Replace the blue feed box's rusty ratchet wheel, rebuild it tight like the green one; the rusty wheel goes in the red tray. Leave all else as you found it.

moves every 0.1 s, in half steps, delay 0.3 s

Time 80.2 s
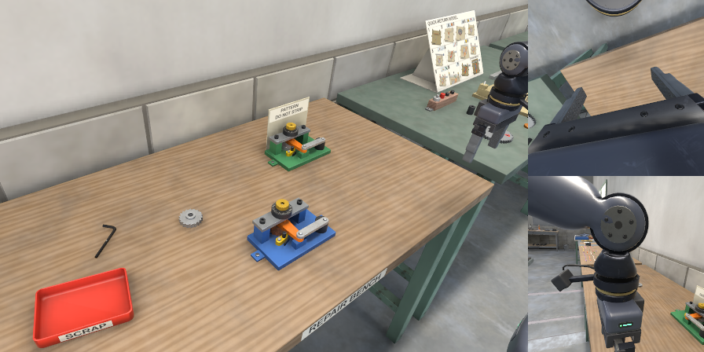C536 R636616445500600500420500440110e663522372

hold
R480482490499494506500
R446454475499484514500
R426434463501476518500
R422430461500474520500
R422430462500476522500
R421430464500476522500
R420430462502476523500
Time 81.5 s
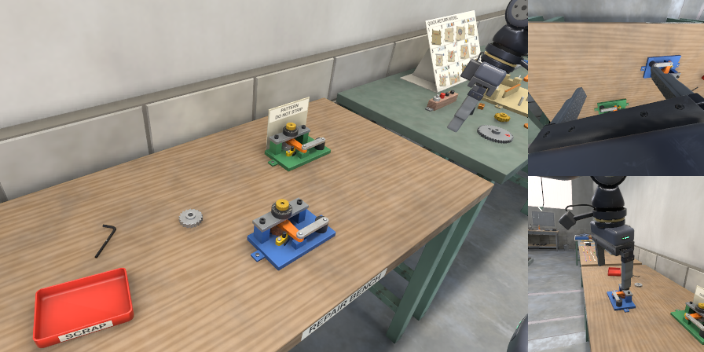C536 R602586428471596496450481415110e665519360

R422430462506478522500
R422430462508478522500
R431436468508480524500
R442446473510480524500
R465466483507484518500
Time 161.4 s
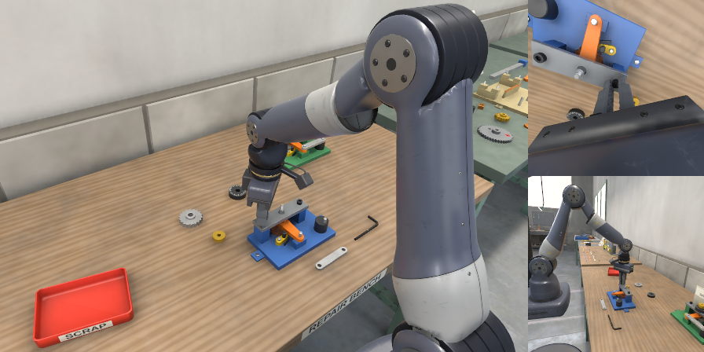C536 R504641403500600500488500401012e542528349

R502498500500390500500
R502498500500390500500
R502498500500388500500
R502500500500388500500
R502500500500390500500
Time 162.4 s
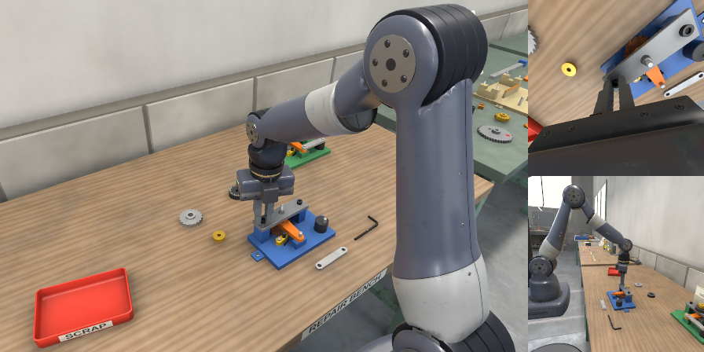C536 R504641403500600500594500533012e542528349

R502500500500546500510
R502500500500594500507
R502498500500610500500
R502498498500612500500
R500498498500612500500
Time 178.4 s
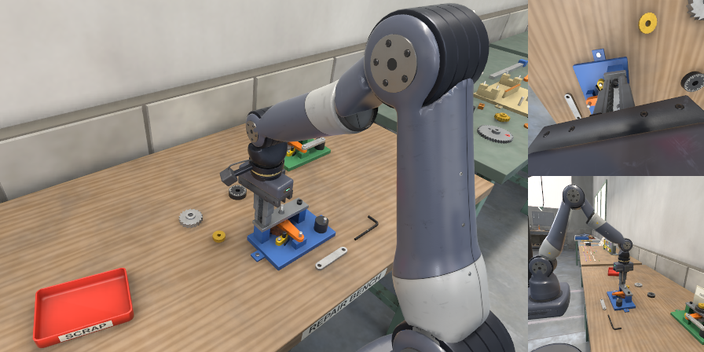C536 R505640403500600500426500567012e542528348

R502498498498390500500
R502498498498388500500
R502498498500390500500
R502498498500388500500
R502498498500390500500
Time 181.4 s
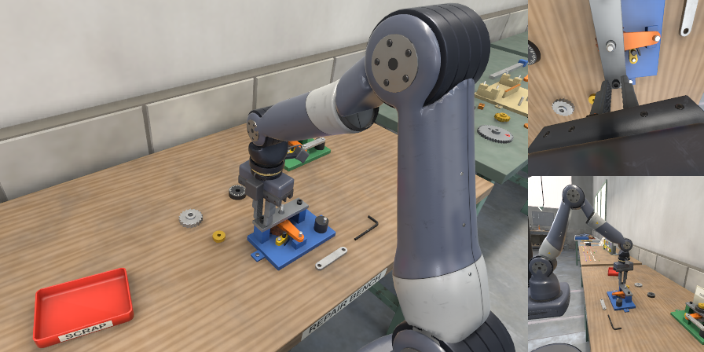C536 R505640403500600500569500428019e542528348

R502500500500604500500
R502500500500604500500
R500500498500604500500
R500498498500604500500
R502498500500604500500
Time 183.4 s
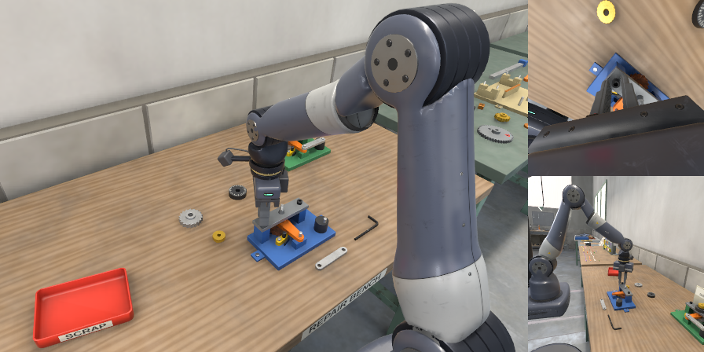C536 R505640403500600499500501600019e542528348

R502498500500518500500
R502498498500438500500
R502500498500400500500
R502500498500394500500
R502500498500392500500
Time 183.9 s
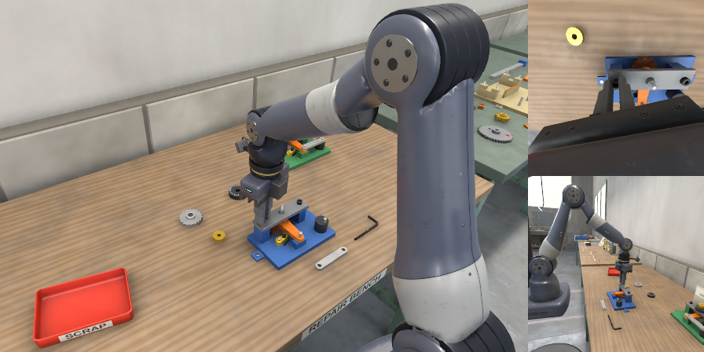C536 R504640403500600500558500582012e542528348

R504500501500392500500
R504500501500394500500
R504500501500394500500
R502500500500396500500
R502500500500394500500
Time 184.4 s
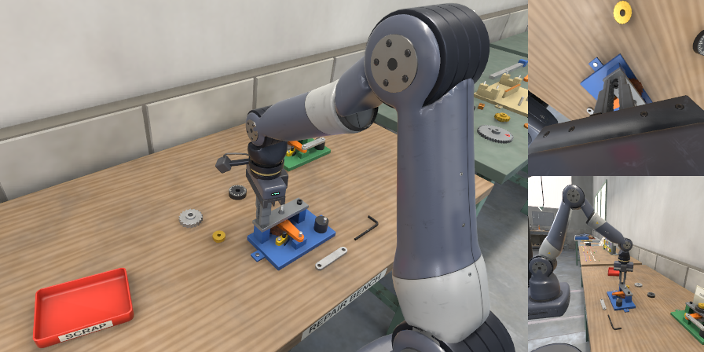C536 R504640403500600500456500590011e542528348

R502500500500392500500
R502500500500394500500
R502500500500394500500
R502500500500394500500
R502500500500394500500
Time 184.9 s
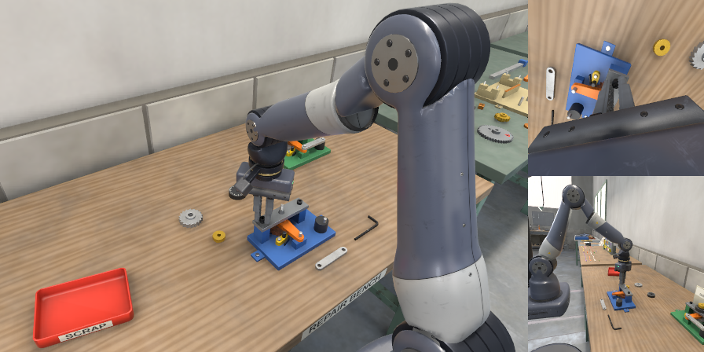C536 R504640403500600500402500522011e542528348

R502500500500394500500
R502500500500394500500
R502500500500396500500
R502500500500394500500
R500500500500394500500
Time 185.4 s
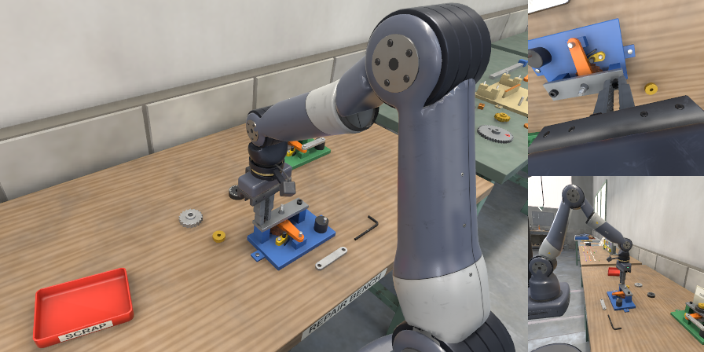C536 R505640403500600500436500423011e542528348

R500500500500394500500
R502500498500396500500
R502500498500394500500
R502498498500402500500
R500496500500438500500
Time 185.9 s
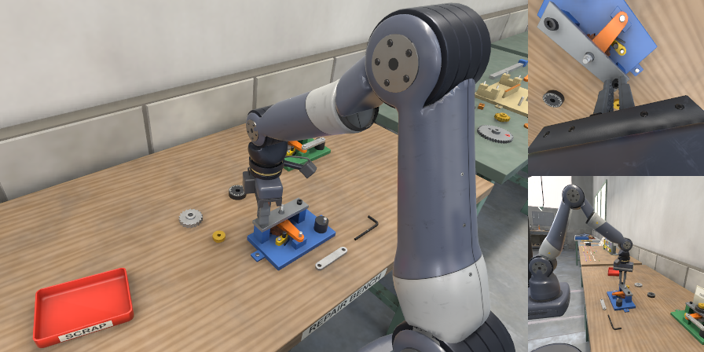C536 R505640403500600500529500404011e542528348

R502494500500478500500
hold
hold
R500498498
hold
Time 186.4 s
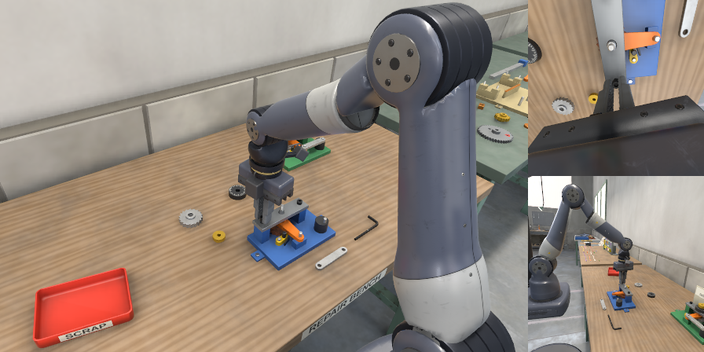C536 R505639403500600500576500436011e543528348

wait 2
R502488500
R507476497500502500500
R530462483500514500500
R559456467500528500500
R580468454500534500500
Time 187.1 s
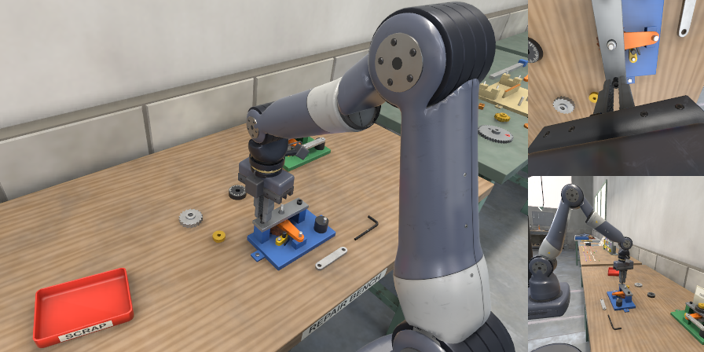C536 R505637403500600500576500435011e543527347

R589488450498536500500
R593504449498536500500
R589518452500536500500
R566548462500536498500
R546576474498536498500
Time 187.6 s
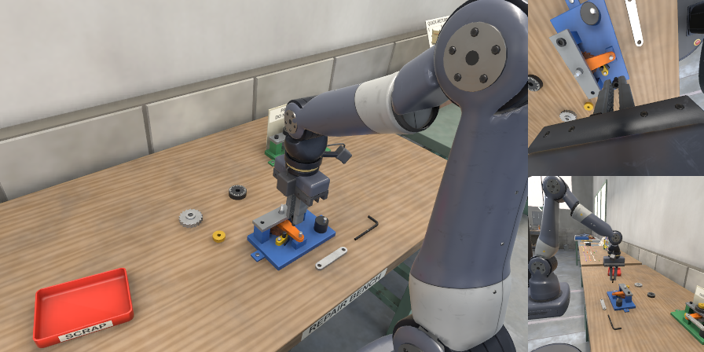C536 R523630393499600500556500417011e554521334

R520578490498534498500
R507564497500532500500
R500536500502520500500
hold
hold
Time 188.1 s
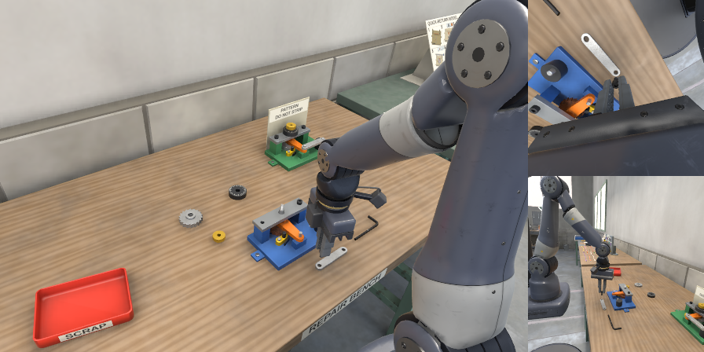C536 R537644386500600499528499404011e557521335

hold
R502506500
R502512500
R502516498
R500514498
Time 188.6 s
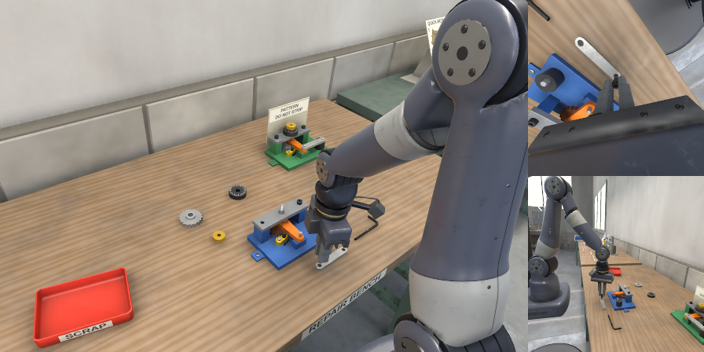C536 R536649386500600500520500402011e556522339

R500512500
R500508500500500500513
hold
hold
hold
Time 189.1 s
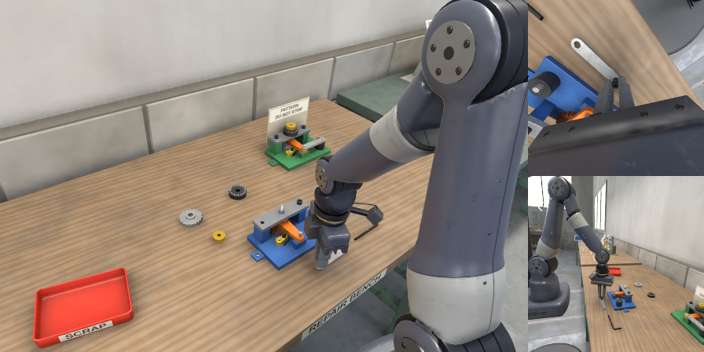C536 R537653386500600500520500402012e554523342

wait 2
R502466500500514500496
R499434504500528500500
R497426518500534500500
R491438535500534500500
R485458556498534500500
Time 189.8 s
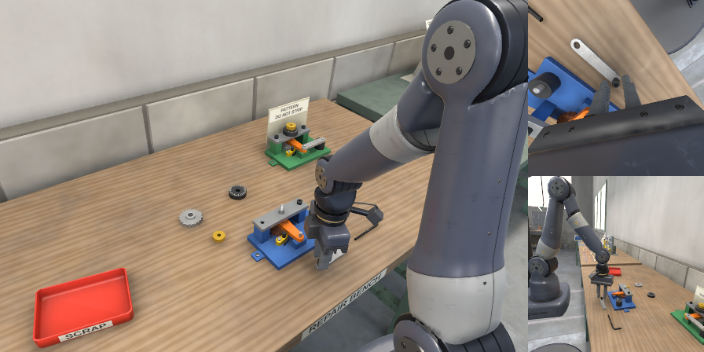C536 R537650387500600500516500401020e555523340

R480478570498534500500
R479492575500534500500
R481498576502534500500
R482500574500532500500
R480500573500532500500
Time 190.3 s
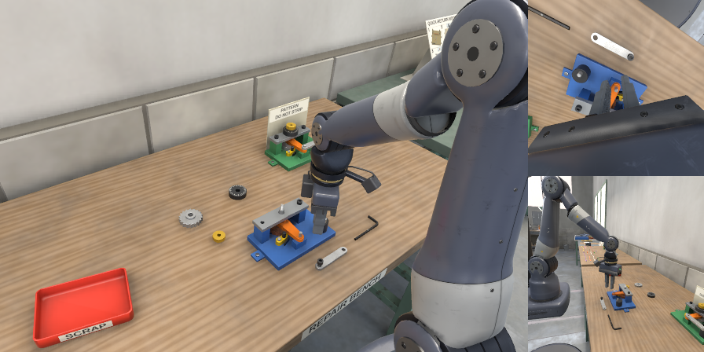C536 R533636398500600499484500401020e556522338

R482500564502534500500
R489502549502532500500
R495512526500520500500
R498522508
R500522500
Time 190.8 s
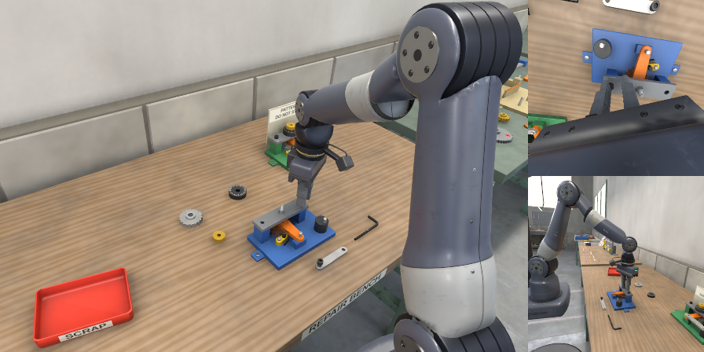C536 R527636417500600500453500412020e551528352

R500516498
R500508498
hold
hold
R502498498
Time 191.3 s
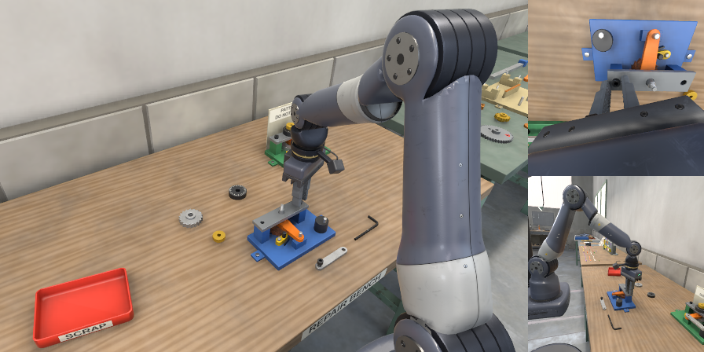C536 R526641421500600499446500416020e550531357

hold
hold
hold
R500500498
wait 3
R500498498500458500480
R500498498500416500500
R502498498500398502500
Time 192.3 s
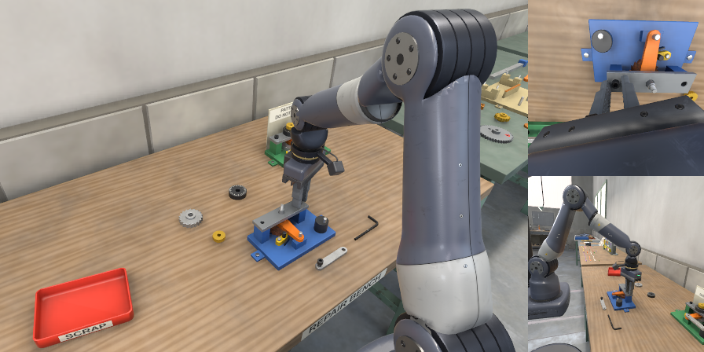C536 R526641421500600500446500416020e550531357

R500498498500398502500
R500500498500400500500
R500500498500398500500
R500500498500398500500
R500500498500398500500
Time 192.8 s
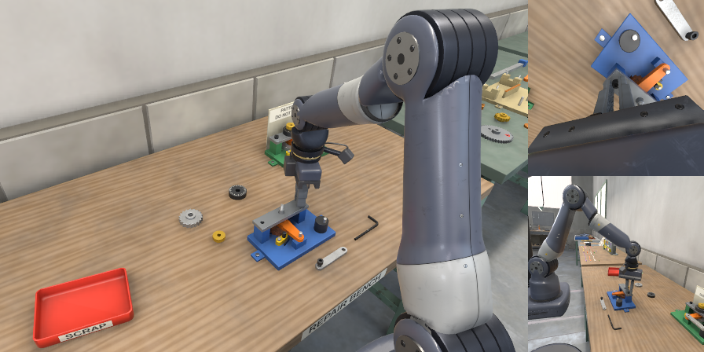C536 R526641421500600500521500402011e550530357

R500500498500400500500
R500498498500400500500
R500498498498398500500
R501498496498408500500
R501500496500442500500
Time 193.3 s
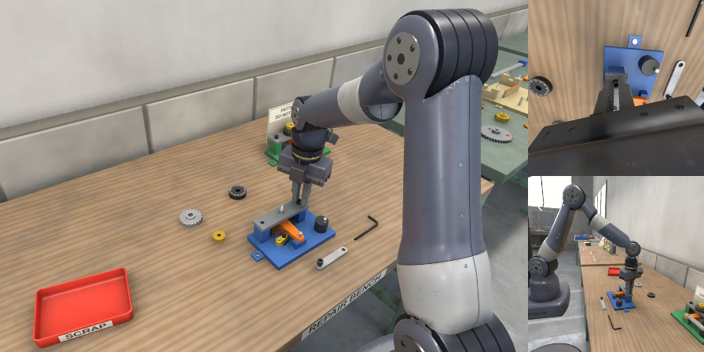C536 R526641421500600500592500460011e550530357

R501500496500478500500
hold
hold
R501500496500544500510
R501500496500588500507
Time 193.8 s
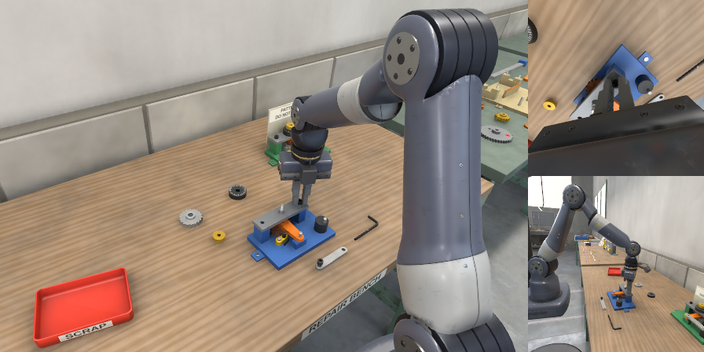C536 R526641421500600500599500514011e550530357

R500498498500604502500
R500498500500606502500
R502498500500606500500
R502500500500604500500
R500500498500602500500
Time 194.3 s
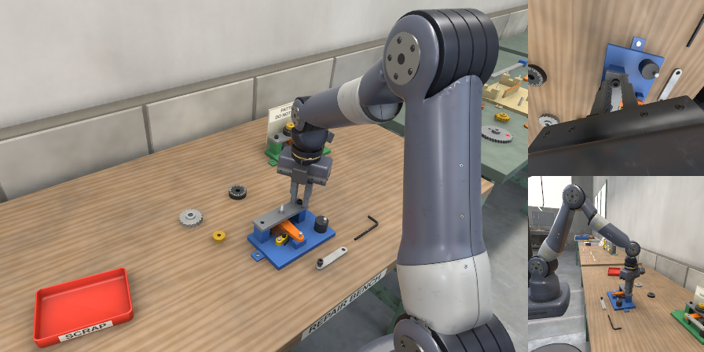C536 R526641420500600500589500455018e550530357

R500500498500602500500
R500498498500602500500
R502498500500602500500
R502498500500604500500
R502500500500606500500
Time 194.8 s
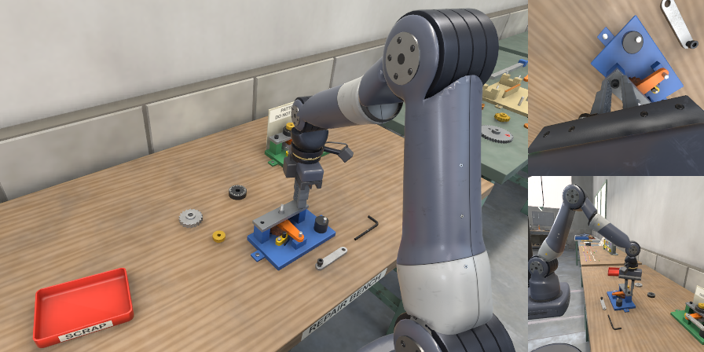C536 R526641421500600500512500401018e550530357

R500500498500604500500
R500500498500604500500
R500498498500604500500
R502498500500604500500
R502498500500602500500
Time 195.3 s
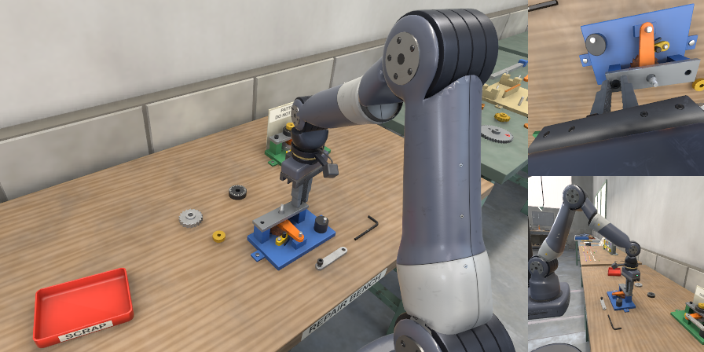C536 R526641421500600500425500434018e550530357

R500500498500604500500
R500500498502604500500
R500500500502604500500
R502498500500604500500
R502498498500604500500
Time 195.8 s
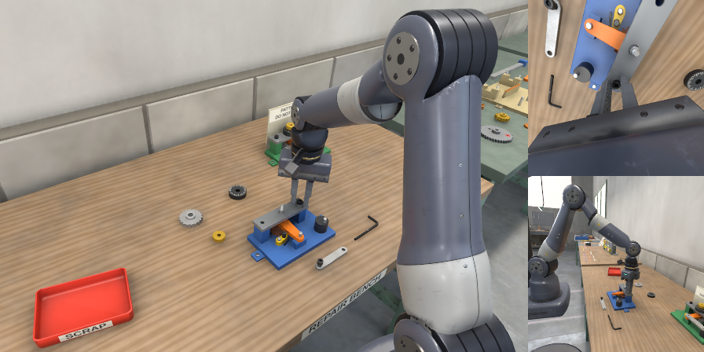C536 R526641421500600500401500516018e550530357

R500498498500602500500
R500500498500602500500
R500500500500604500500
R502498500502604500500
R502498500502604500500
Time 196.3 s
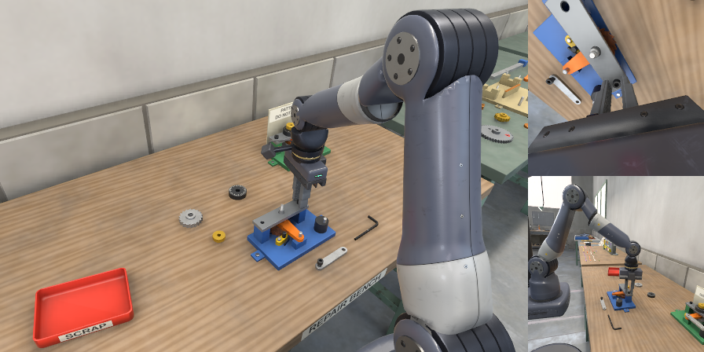C536 R526641420500600500467500594018e550530357

R500500498500604500500
R500500498500602500500
R500498498500588500482
R500498498500514500500
R502500500500434500500
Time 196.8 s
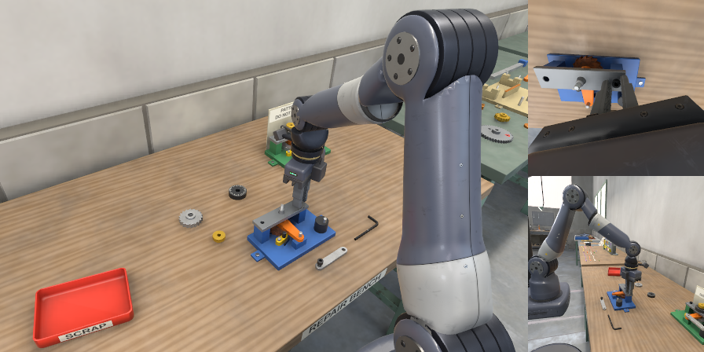C536 R526641421500600500560500580018e550530357

R500500500500396500500
R500500500500388500500
R498500498500388500500
R498500498500388500500
R498500498500388500500
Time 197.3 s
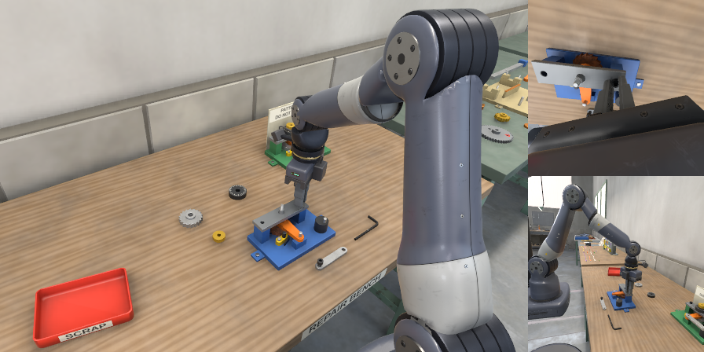C536 R527641421500600500535500594012e550530357

R498500498498388502500
R499500496498390502500
R499500496500390500500
R499500496500390500500
R499500496498388500500
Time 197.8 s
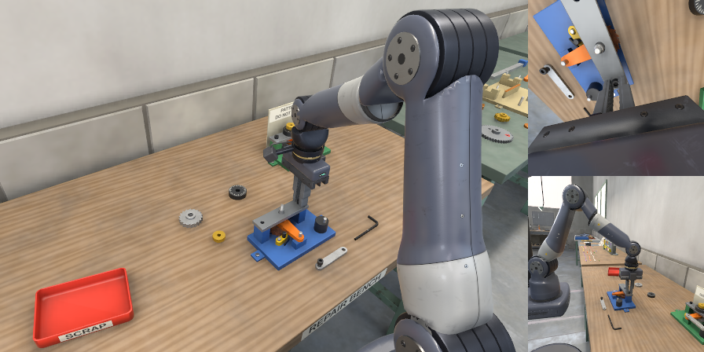C536 R527641421500600500436500577012e550530357

R501500496498390500500
R501500496498390500500
R501500496498388500500
R501500496498388500500
R501500496498390500500
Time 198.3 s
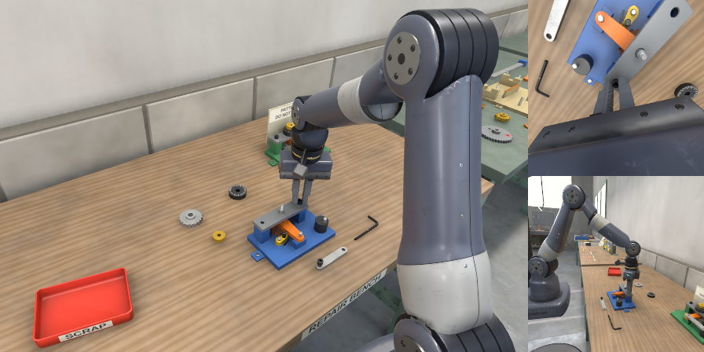C536 R526641421500600501401500484012e550530357

R501500496498388500500
R503500496500388500500
R503500496500388500500
R503500496498388500500
R503500496498388500500
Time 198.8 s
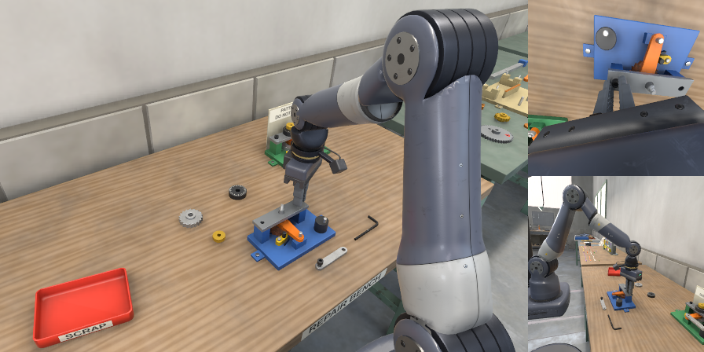C536 R526641421500600500464500407012e550530357

R502500498500388500500
R502500498500390500500
R502500498500390500500
R502500498500390500500
R502500498500388500500
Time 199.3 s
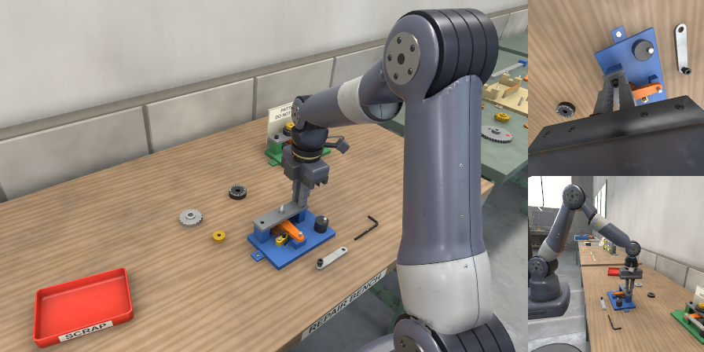C536 R526641421500600500563500423012e550530357

R502500498500396500500
R502500500500436500500
R500500500500478500500
R500500500500496500500
hold
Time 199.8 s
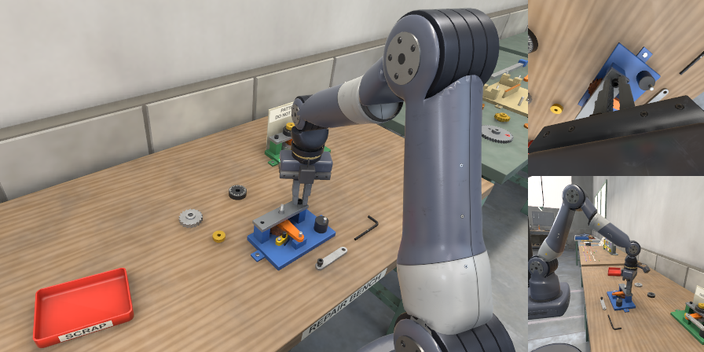C536 R526641421500600500600500509012e550530357

R500500500500508500510
R500500500500546500507
R500500500500588500500
R502498498500608500500
R502498498500610500500
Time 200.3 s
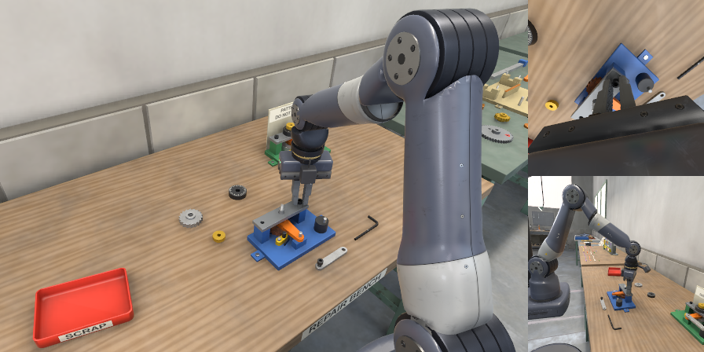C536 R526641421500600500600500507018e550530357

R500498498500610500500
R500500500500612500500
R500500500500612498500
R502500500500612498500
R502498498500610500500
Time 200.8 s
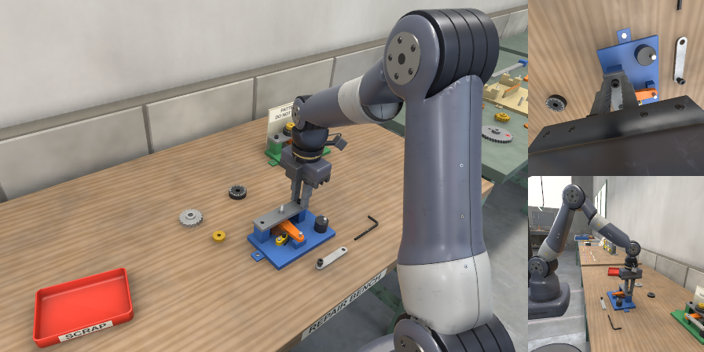C536 R526641420500600500568500426019e550530357

R502498498500612500500
R500498498500612500500
R500500500500612500500
R500500500502610500500
R500500498500612500500
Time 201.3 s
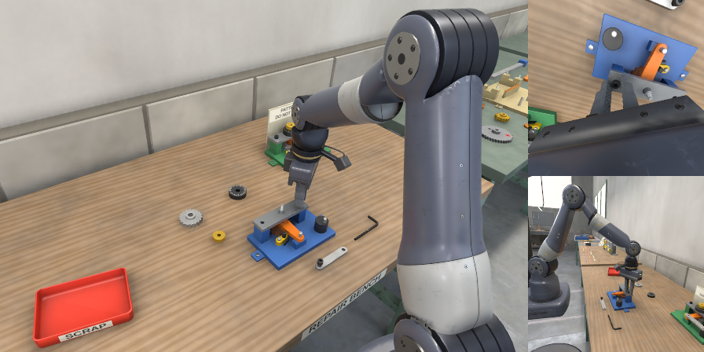C536 R526641421500600500460500408019e550530357

R500498498500610500500
R502498500500610500500
R502498500500610500500
R502500498500612500500
R500500498500614500500
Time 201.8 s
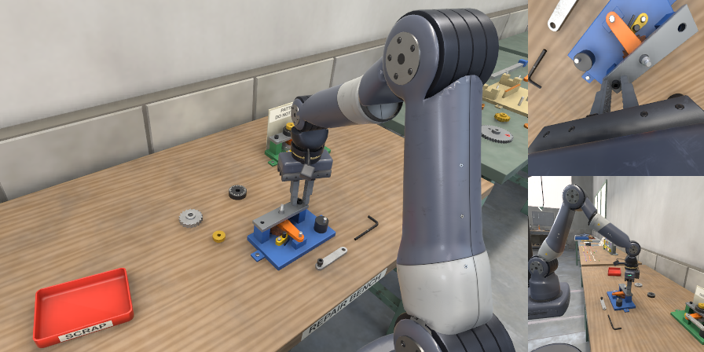C536 R526641421500600500402500478019e550530357

R500498498500612500500
R500498500500610500500
R502500500502610500500
R502500498502610500500
R500498498500612500500
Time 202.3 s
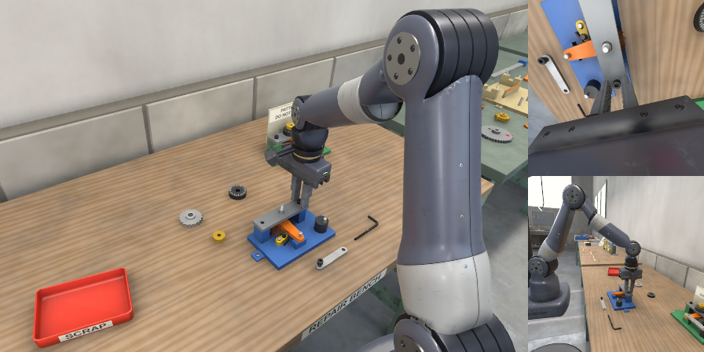C536 R526641420500600500433500574019e550530357

R500498498500610500500
R500500500500610500500
R500500500500612500500
R502500498500598500481
R502498498500518500500
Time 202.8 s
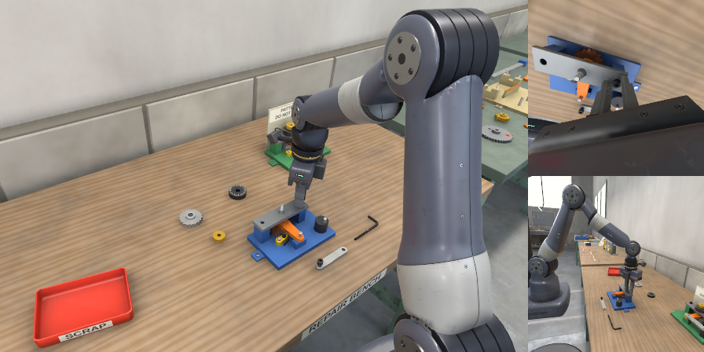C536 R526641421500600500529500596019e550530357

R500498498500434500500
R500498500500396500500
R500498500500388500500
R498498498500388500500
R498498498500388500500
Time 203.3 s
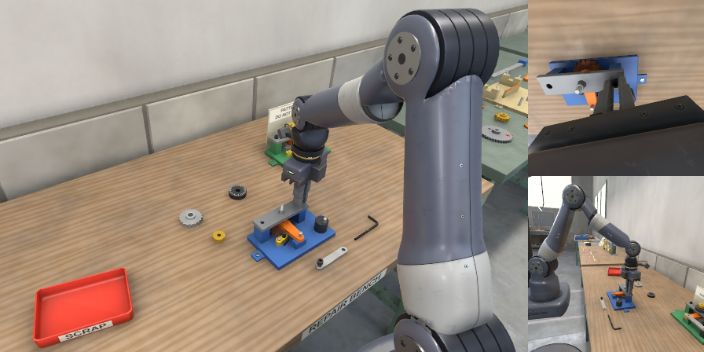C536 R527641421500600500554500584012e550530357

R498498498500388500500
R498498498500388500500
R499498496498388500500
R499498496498388500500
R499498496498390500500
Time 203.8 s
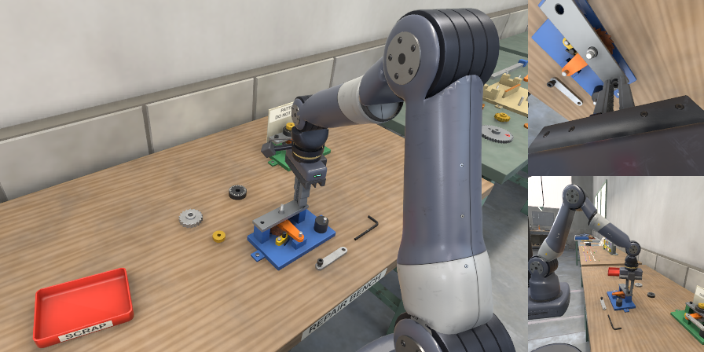C536 R527641421500600500454500589011e550530357

R499498496498388500500
R501498496498390500500
R501498496498390500500
R501498496498388500500
R501498496498388500500
